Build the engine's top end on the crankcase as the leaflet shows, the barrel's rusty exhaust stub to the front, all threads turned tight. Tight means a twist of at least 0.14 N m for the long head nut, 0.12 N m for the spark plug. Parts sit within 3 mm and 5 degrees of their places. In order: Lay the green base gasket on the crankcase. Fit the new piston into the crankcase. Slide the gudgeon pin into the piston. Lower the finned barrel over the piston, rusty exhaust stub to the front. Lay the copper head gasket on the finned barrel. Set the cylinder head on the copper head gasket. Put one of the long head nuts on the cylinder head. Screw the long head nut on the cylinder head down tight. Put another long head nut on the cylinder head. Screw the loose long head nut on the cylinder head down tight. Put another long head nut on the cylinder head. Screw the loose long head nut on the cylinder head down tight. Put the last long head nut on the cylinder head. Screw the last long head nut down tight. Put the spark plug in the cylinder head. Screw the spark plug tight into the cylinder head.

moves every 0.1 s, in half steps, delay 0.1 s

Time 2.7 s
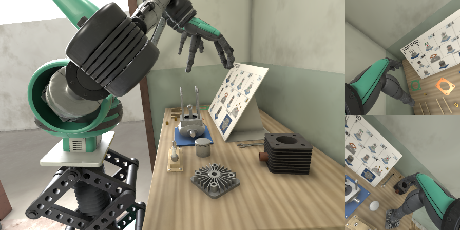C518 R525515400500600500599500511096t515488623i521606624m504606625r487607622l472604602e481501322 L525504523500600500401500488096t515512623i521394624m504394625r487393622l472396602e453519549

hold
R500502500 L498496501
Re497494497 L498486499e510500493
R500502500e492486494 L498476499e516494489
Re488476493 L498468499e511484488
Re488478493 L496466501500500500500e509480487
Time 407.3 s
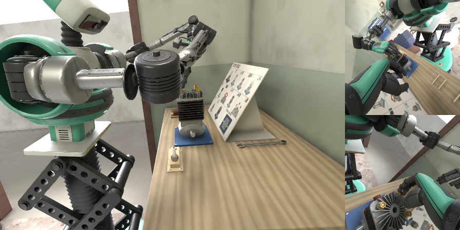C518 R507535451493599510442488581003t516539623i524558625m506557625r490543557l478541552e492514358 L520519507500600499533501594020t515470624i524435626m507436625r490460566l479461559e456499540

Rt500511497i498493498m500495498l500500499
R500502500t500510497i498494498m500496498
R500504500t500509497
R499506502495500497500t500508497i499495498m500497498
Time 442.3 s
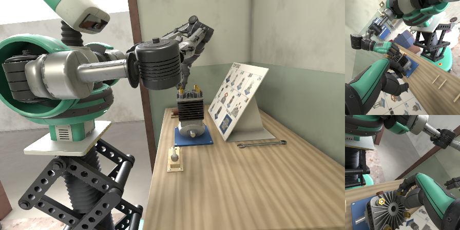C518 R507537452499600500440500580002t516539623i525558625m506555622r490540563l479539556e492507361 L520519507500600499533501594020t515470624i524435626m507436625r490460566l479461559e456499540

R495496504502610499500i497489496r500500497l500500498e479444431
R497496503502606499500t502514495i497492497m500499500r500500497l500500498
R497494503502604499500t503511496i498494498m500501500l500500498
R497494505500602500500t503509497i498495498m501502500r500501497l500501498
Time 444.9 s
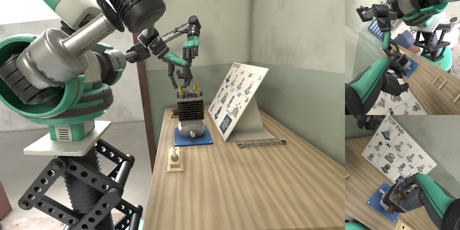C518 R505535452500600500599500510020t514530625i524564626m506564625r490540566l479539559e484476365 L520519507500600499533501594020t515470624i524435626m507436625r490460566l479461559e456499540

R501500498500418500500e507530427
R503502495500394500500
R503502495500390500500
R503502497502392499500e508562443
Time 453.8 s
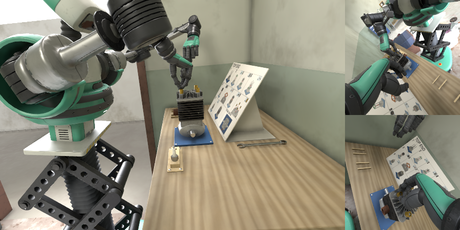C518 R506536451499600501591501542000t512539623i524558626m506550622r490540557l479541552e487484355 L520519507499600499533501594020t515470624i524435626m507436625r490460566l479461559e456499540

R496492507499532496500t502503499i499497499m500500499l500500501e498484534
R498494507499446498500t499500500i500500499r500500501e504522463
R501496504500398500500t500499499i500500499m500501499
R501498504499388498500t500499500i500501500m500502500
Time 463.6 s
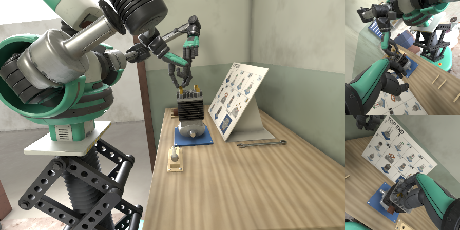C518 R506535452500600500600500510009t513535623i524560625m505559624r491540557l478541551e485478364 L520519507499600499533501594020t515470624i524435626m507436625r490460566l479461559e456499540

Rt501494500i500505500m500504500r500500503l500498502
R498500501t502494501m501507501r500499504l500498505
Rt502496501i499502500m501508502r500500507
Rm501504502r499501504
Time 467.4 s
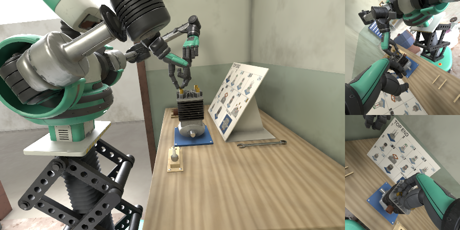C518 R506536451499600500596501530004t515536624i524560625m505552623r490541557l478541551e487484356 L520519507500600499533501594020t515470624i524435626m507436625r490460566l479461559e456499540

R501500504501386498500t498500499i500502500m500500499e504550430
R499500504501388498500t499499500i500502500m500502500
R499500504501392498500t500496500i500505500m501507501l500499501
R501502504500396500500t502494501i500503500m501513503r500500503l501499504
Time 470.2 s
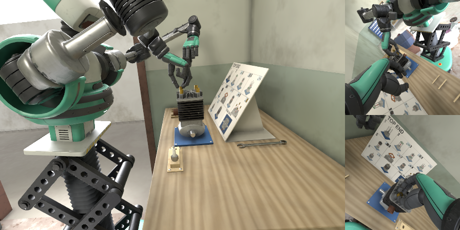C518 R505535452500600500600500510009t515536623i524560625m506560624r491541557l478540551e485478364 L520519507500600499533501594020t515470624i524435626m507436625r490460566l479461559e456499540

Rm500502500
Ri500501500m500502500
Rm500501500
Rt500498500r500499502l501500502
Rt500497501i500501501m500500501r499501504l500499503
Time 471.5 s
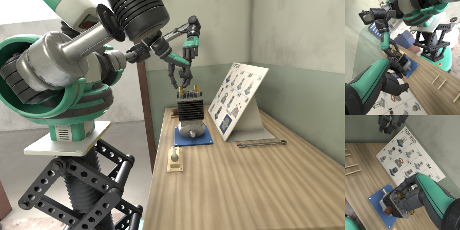C518 R506536452500600499589500546019t515529624i524564626m506564625r490540564l479539559e486482357 L520519507500600499533501594020t515470624i524435626m507436625r490460566l479461559e456499540

R501502498502392499500r500500502
R504502499502396499500
R504500501502396499500
R504502501500396500500
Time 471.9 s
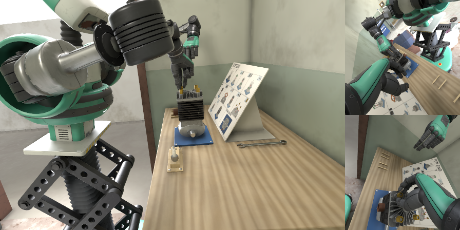C518 R506536452500600499522500597019t515529624i524564626m506564625r490540566l479539559e489497346 L520519507500600499533501594020t515470624i524435626m507436625r490460566l479461559e456499540

R502502499500394500500t500503500i500495499m500497500
R502502499500390500500t500505500i500494499m500496500e518542566
R501500502500386500500i500495500m500496500
R501500504500384500500t500504500m500496500
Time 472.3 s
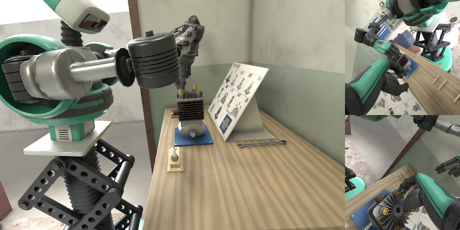C518 R507536452500600500456501590012t515533624i524560625m506561625r490540566l479539559e491506354 L520519507500600499533501594020t515470624i524435626m507436625r490460566l479461559e456499540

R499500502500412500500t500504498i499498499m500499499
R500500500500496500500t501514495i498493497m500495497r500500498l500500498e499496502
R501500498499574498500t502522491i498490496m500492496r500500497e499490425
R498498494499610498500r500500497l501500497
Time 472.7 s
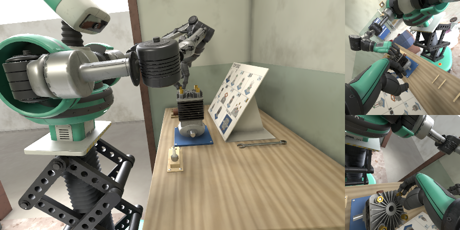C518 R507536452500600499437501578004t515537623i524559625m506554622r490540564l479539558e492507362 L520519508500600499533501594020t515470624i524435626m507436625r490460566l479461559e456499540

R497498497502614499500t503521491i498488495r500500497e485468407
R496496501502610499500t506520491i497486495m499494497r500500497l501501498
R495494504502606499500t507520491i496486494r500500497l500500498
R495494504502602499500t508520492i496485495m500496499r500500497l500500498
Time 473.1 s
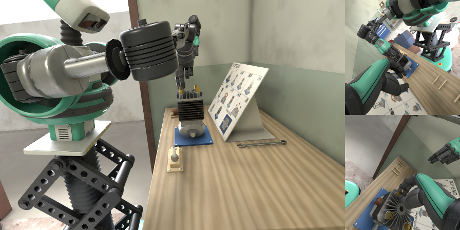C518 R507537451500600499503501600000t511540622i525558625m505550621r490540561l479540556e490501348 L520519507500600499533501594020t515470624i524435626m507436625r490460566l479461559e456499540

R495494506502600499500t509517493i497489496m500500501l500500498e482422501
R495492506500604500500t509515495i498490497m501502502r500501497l500501498
R493492506500608500500t509512496i499492497m500504502l500501498
R496492507500612500500t509507498i499494498m501506503l500501498
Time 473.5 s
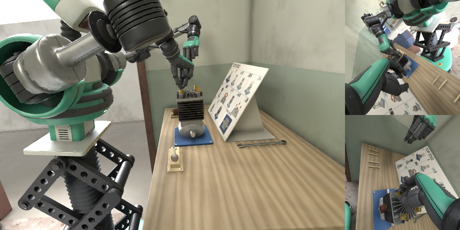C518 R506536451499600500570501571000t511540623i524559625m506549621r490540558l479540553e486487347 L520519507499600499533501594020t515470624i524435626m507436625r490460566l479461559e456499540

R497492509499614498500t508504499i499495498m501507503r500501499e489444595
R497490509499586498500t504502500i499497499m500503501e488458585
R498492509499542498500t499501500i499500500m500499500r500500501l500500501
Rt498501499i499500500m500499499
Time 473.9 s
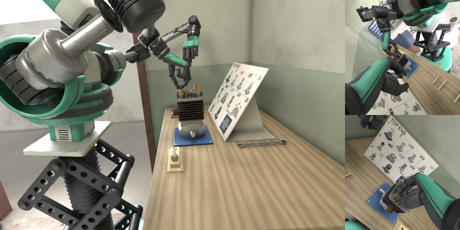C518 R505536451500600501599500510003t513537624i524560626m505552622r490541557l478541552e484476363 L520519507500600499533501594020t515470624i524435626m507436625r490460566l479461559e456499540

Rt498500499i500501500m500500499
R498498507t500499499i500502500m500502500
Rt500498500i500503500m500504501
Rt502494501i500504500m501511503r500500502l500500502
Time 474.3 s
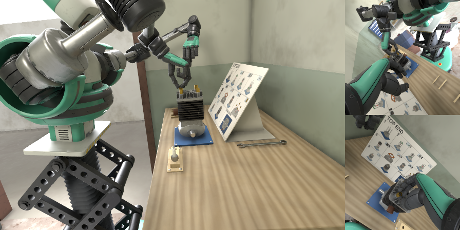C518 R506535451500600501600500510005t511536623i524562626m505551621r490541558l478541552e484476364 L520519507500600499533501594020t515470624i524435626m507436625r490460566l479461559e456499540

Rt503494501m501514504r500500504
Rt503495501m501516505r500499503l501498504
R500500506498500501500m501514504
Rm500503501r500500502l500500503
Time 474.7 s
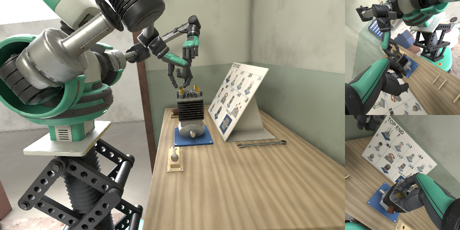C518 R505535452500600501599500510020t514530624i524565626m506566625r491540561l479540556e484476364 L520519507500600499533501594020t515470624i524435626m507436625r490460566l479461559e456499540

Rm500497500r500500502l500500503
Rm500495499l500500502
Rr500500502
Rr500500502l500500501
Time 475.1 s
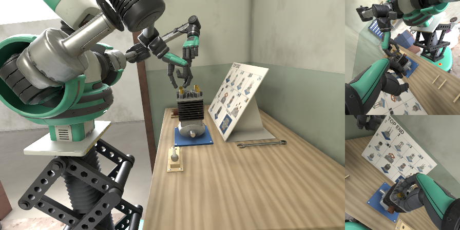C518 R505535452500600500600500510020t514529624i524565626m506565625r491540564l478539559e484476365 L520519507500600499533501594020t515470624i524435626m507436625r490460566l479461559e456499540

hold
Rr499500502
R499500498500470500500
R501502498500426500500t501500500r500500501
R503502495500396500500e509544412
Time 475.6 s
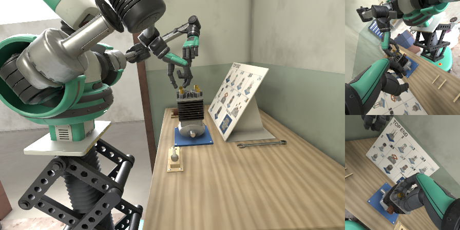C518 R505535452500600500597500525020t514529624i524565626m506565625r490540566l478539560e484477363 L520519507500600499533501594020t515470624i524435626m507436625r490460566l479461559e456499540

R505502494500390500500
R503502497502392499500
R502502499502396499500
R502502501502398499500
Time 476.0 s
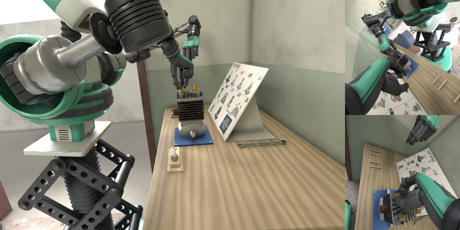C518 R506536452500600499544501590020t515529624i524565626m506565625r490540566l478539560e487491346 L520519507500600499533501594020t515470624i524435626m507436625r490460566l479461559e456499540

R504500501502396499500e521586515
R504502501502394499500t500502500i500496499m500498500
R504502499500390500500t500504500i500494499m500495500
R501500502500386500500i500495500
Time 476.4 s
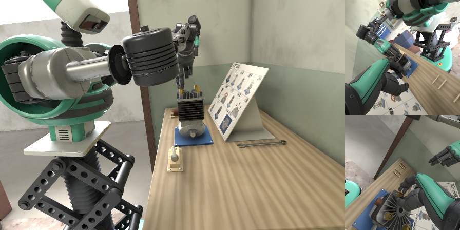C518 R506536452500600500479500598017t515530624i524562625m506563625r490540566l478539560e490504349 L520519507500600499533501594020t515470624i524435626m507436625r490460566l479461559e456499540

R499500502500384500500t500504500i500498500m500495500
R499502502500400500500t500504500i500502500e502498598
R500500500499476498500t500507498i499496499m500496499r500500499l501500499
R499498498499562498500t502519493i498490497m499492496r500500497l501500497
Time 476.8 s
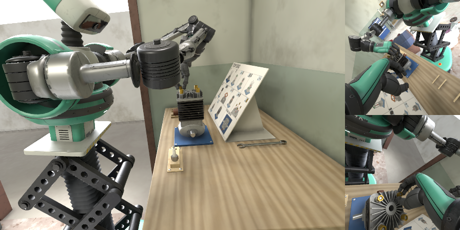C518 R507536452499600501419499559010t515534624i524561625m506558625r490540566l478539560e493509368 L520519507500600499533501594020t515470624i524435626m507436625r490460566l479461559e456499540

R498498494499606498500t503528487i497485494m499488493e495490399
R496498495500614500500t504521491i498488495m499493496r500500497l501500497
R496496499500612500500t506520492i498485495m500498500r500500497l501500498
R495494504502608499500t507517493m500501501r500500497l500500498e481442443
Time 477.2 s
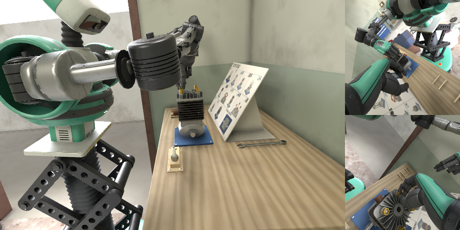C518 R507537451500600499479501598000t512540622i524560625m505549620r490540563l479539556e491506353 L520519507499600499533501594020t515470624i524435626m507436625r490460566l479461559e456499540

R493494504502604499500t507516494i497486495m500501501r500500497l500500498
R492494502502602499500t507513496i497490497m500503502r500500497l500500498
R493494504499602498500t508508498i498493498m501505503l500501498
R493494506499606498500t508505499i499494498m501506503r500501498l500501498e491430547
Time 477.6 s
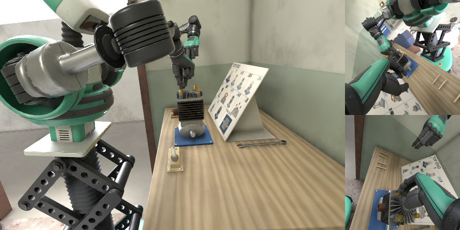C518 R506536451499600500560501580001t511539623i524559626m506552623r491540559l479540553e487491347 L520519507499600499533501594020t515470624i524435626m507436625r490460566l479461559e456499540

R494492508499610498500t507502500i499495498e493434573
R494492508499614498500t506501500i499496498r499502500l500501500e491440590
R496494507499594498500t501502500i499498500m500499500r500501500e490456586
R497496505499552498500t496501500i500501501m500497499r500499500l500500501
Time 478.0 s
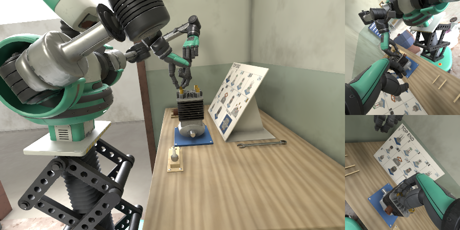C518 R506536452499600501598501517007t515536624i524557625m506558626r490541558l478541552e486480362 L520519507499600499533501594020t515470624i524435626m507436625r490460566l479461559e456499540

Rt496501499i500502500m500497498l500499500
Rt497500499i500503500m500497498r500499500
Rt499499499i500503500m500499498
Rt499498499i500503500m500500498
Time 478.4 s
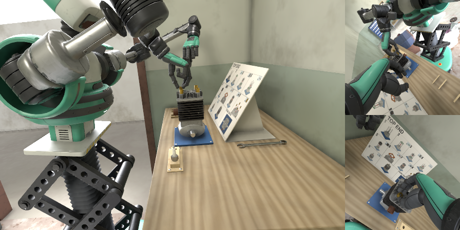C518 R506535452500600501600500510009t511535624i524560626m506559625r490540558l478540553e485479364 L520519507499600499533501594020t515470624i524435626m507436625r490460566l479461559e456499540

Rt501495500i500505500m500504499r500500502l500500502
Rt502495501i500504500m500505500r500500504
Rt503496501i500502500m500505501r500499504l501499505
Rr500500502
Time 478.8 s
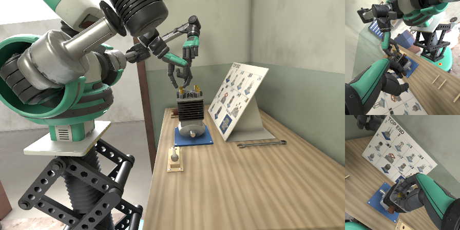C518 R505535452500600500599500510018t513531624i524565626m506563625r491540561l478540554e485479364 L520519507500600499533501594020t515470624i524435626m507436625r490460566l479461559e456499540

Rm500501500r500500502l501499504
Rm500499500r500500502l500500502
Rt501500500m500499500
Rr500500502l500500501
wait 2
R501500498500460500500r499501501
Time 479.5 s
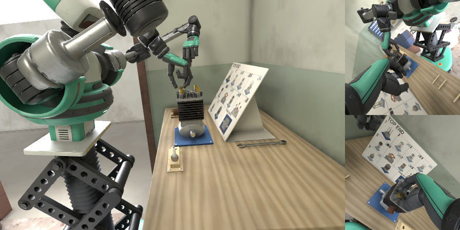C518 R505535452500600500599500510020t515529624i524565626m506564625r491539565l479539560e485479364 L520519507500600499533501594020t515470624i524435626m507436625r490460566l479461559e456499540

R501500498500420500500
R503502495499400498500
R503502495499398498500e504546428
R503502497502398499500
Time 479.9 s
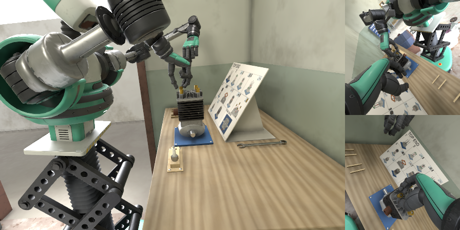C518 R506536452500600499579501561020t515529624i524565626m506564625r490540566l479539560e487487350 L520519507500600499533501594020t515470624i524435626m507436625r490460566l479461559e456499540

R504500499502398499500
R504500501502398499500
R504502501500400500500t500502500i500496499m500498500
R502502499500400500500t500504500i500494499m500495500
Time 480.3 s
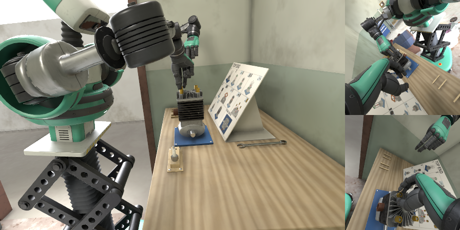C518 R506536452500600500518500598020t515530624i524564626m506564625r490540566l479539560e489500347 L520519507500600499533501594020t515470624i524435626m507436625r490460566l479461559e456499540

R500502500502404499500i500495500e514544548
R500500500502438499500t500504500i500496500m500495500
R500498500500476500500t500504500i500496500m500496500
Rt500500499i500499500m500500499
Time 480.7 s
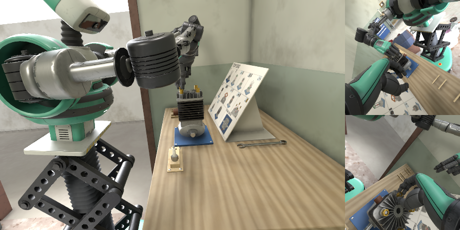C518 R506536452500600500466500594011t515533624i524559625m506559625r490540566l479539560e491506353 L520519507500600499533501594020t515470624i524435626m507436625r490460566l479461559e456499540

R500500500500506500500t501512496i498494498m500496497r500500498l500500499
R500500500500542500500t503523491i497489496m499490495r500500497l501500497
R500498500500578500500t504529487i497486494m499488494
R498496501500596500500t503523490i498488495m500493497r500500497l501501497e482442455
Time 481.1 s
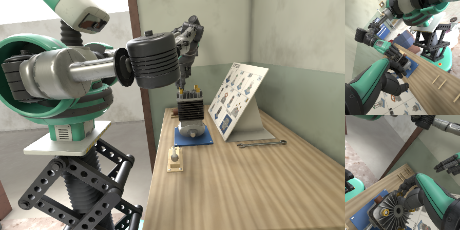C518 R506536451499600500483500599004t515537623i523557625m506553623r490540564l479539558e490503349 L520519507499600499533501594020t515470624i524435626m507436625r490460566l479461559e456499540

R497496503500600500500t504524489i497486493r500500497
R497496503500602500500t505525488i497485493m500492496l500500498
R495494504500602500500t506526488r500500497l500500498
R495494506500602500500t506524489i497488495l500500498
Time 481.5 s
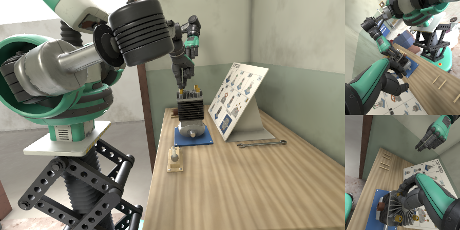C518 R506536451500600500553501585002t512538623i525556624m506555623r490540561l479540555e487489347 L520519507499600499533501594020t515470624i524435626m507436625r490460566l479461559e456499540

R495494506502602499500t508522490m500491496r500501497l500501498e490436564
R497492505500602500500t510520492i496491496l500501498
R495492506500596500500t509515495i498493497m499493497
R495492506500562500500t504505499i500498499m499497499r500500501l500499500
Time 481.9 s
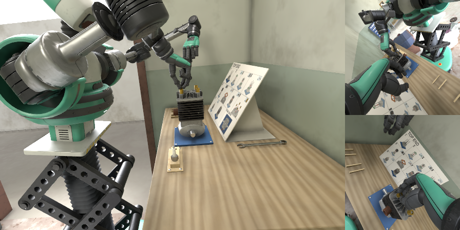C518 R506536451500600500593500537001t508539622i524555624m507556624r490541558l478541553e486480357 L520519507499600499533501594020t515470624i524435626m507436625r490460566l479461559e456499540

R495496504t501498501i501500500m499500500r500499501l500499501
R497502503498504501500t499494501i501504501m500502500r500499501
Rt499493501i501505501m500503500
Rt499493501i501504500m501503499
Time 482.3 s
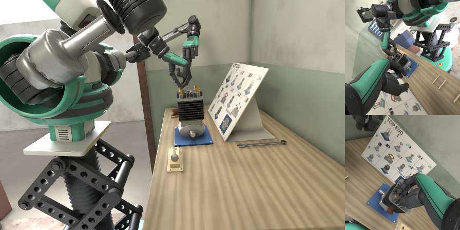C518 R506535452501600501600499510000t509541621i524555624m506557624r490540559l478540553e485477364 L520519507500600499533501594020t515470624i524435626m507436625r490460566l479461559e456499540

Rt501492501i501506500m501506500r500500501l501500501
Rt503492502i500506501m501507501r500500503l501500502
Rt504495502m500507502r500500503
Rt504497501i499503501m500502501l500500502
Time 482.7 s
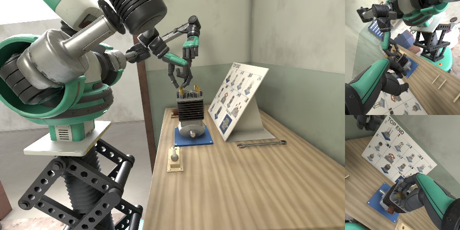C518 R505535452500600500599500510017t511531623i525562624m507564624r490540561l479540555e485477364 L520519507500600499533501594020t515470624i524435626m507436625r490460566l479461559e456499540

Rm500499501r500500502
Rm500498500r500500502l500500502
Rt501500501r500500502
Rr500500502l500500502
Ri499500500r500500502
Rl500500502
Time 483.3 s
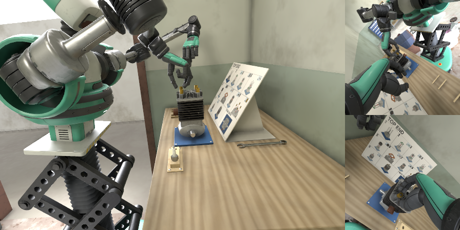C518 R506535452500600500599500510020t514529625i524564625m507564625r490540564l478540558e485477364 L520519507500600499533501594020t515470624i524435626m507436625r490460566l479461559e456499540

Rl501500501
hold
Rr500500501l501500501
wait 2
R499500498500460500500
R499502498500418500500e505526427
R503502495500400500500
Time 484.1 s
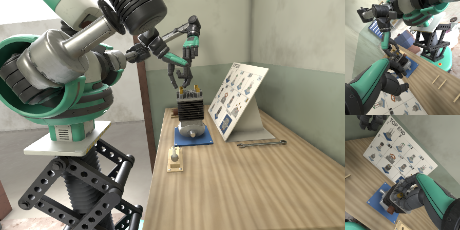C518 R505535452500600500598500520020t515530625i523564625m507564625r490540566l479539560e485479362 L520519507500600499533501594020t515470624i524435626m507436625r490460566l479461559e456499540

R503502497500398500500
R502502499502398499500
R504502499502398499500
R504500499502400499500
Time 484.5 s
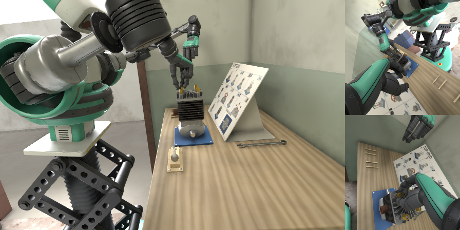C518 R506536452500600499560501580020t515530625i523564625m507564625r490540566l479539560e487489347 L520519507500600499533501594020t515470624i524435626m507436625r490460566l479461559e456499540

R504500499502400499500t500504500i500498501m500497500
R502502501500398500500t500506500i500496501m500495500e517554535
R502502501500404500500t500506500i500495500m500495500
R501500502502438499500t500505500i500494500m500495500
